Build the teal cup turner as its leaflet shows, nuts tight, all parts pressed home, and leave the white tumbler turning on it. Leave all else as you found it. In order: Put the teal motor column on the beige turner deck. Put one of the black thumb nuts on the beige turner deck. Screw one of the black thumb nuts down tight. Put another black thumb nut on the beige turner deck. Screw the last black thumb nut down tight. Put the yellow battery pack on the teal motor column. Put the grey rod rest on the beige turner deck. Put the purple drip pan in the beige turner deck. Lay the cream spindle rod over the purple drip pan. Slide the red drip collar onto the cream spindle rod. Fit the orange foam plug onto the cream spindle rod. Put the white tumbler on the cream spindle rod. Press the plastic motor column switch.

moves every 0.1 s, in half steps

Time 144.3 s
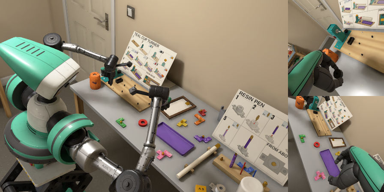C538 R524690466500600500521500598023t515521624i515573625m506543574r490541566l479539560e502686374 L463726577495600500524501403013t516474624i515437625m506455562r490457556l478458551e388667571

hold
hold
hold
hold
L496506526500494500500
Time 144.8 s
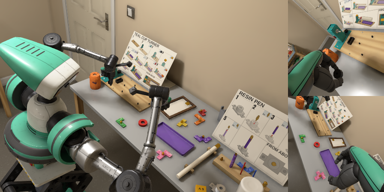C538 R524690466500600500521500598023t515521624i515573625m506543574r490541566l479539560e502686374 L463726577495600500524501403013t516474624i515437625m506455562r490457556l478458551e388667571

L492512552500486498500
L486520581500478498500
L482526599500472498500
L479528611500468498500e498518506
L477530613500468498500e504516506
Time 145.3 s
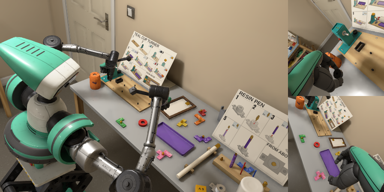C538 R524690466500600500521500598023t515521624i515573625m506543574r490541566l479539560e502686374 L459731598496600499543500410013t516474624i515437625m506455562r490457556l478458551e387672573

L475528610500468496500
L471532610502468496500
L465534608502468498500
L462540603502470498500
L461548591502472498500
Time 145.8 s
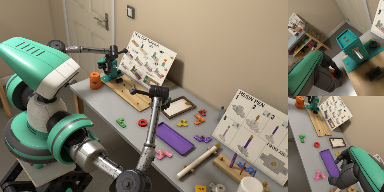C538 R524690466500600500521500598023t515521624i515573625m506543574r490541566l479539560e502686374 L450739626499600498567499426013t516474624i515437625m506455562r490457556l478458551e390679574

L466554574502478498500e524534498
L478554544502486498500e520528498
L490546519502494498500e512522499
L498528504t502479494i503517495
hold
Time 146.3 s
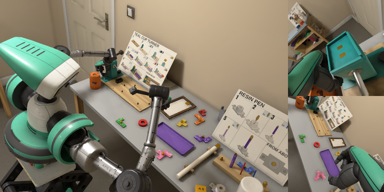C538 R524690466500600500521500598023t515521624i515573625m506543574r490541566l479539560e502686374 L445751637501600498575498434012t516474624i515437625m506455562r490457556l478458551e394686573

hold
Li503519493
hold
L500500500
L502502500
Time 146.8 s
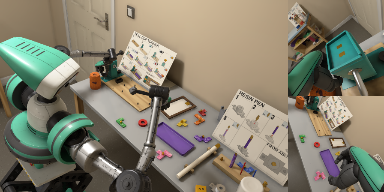C538 R524690466500600500521500598023t515521624i515573625m506543574r490541566l479539560e502686374 L445751637501600498575498434012t516473624i516436626m506455562r490457556l478458551e394686573

L506508498
L508510497
hold
hold
hold
hold
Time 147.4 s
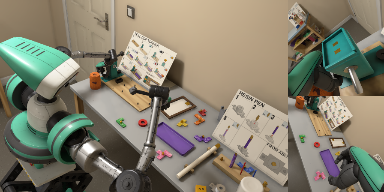C538 R524690466500600500521500598023t515521624i515573625m506543574r490541566l479539560e502686374 L447753636501600498575498434012t516473624i516436626m506455562r490457556l478458551e396687573

L496502500
L496504500
L496504498
L496504498
hold
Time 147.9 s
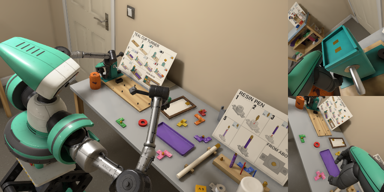C538 R524690466500600500521500598023t515521624i515573625m506543574r490541566l479539560e502686374 L446754636501600498575498434012t516473624i516436626m506455562r490457556l478458551e395687573

L496502500
L498504500
L498506500
L498510500
L500500500
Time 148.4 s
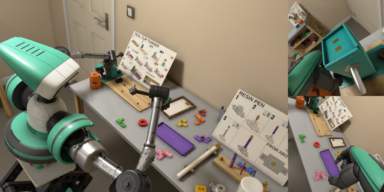C538 R524690466500600500521500598023t515521624i515573625m506543574r490541566l479539560e502686374 L446755636501600498575498434012t516473624i516437625m506455562r490457556l478458551e394687573

hold
hold
L498498500
hold
hold
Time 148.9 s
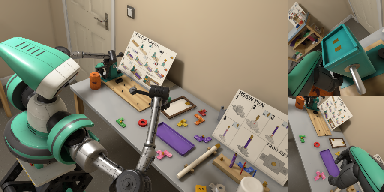C538 R524690466500600500521500598023t515521624i515573625m506543574r490541566l479539560e502686374 L446754636501600498575498434012t516473624i516437625m506455562r490457556l478458551e394687573

L498492502
L498486502
L498488500
L500494498
hold
hold
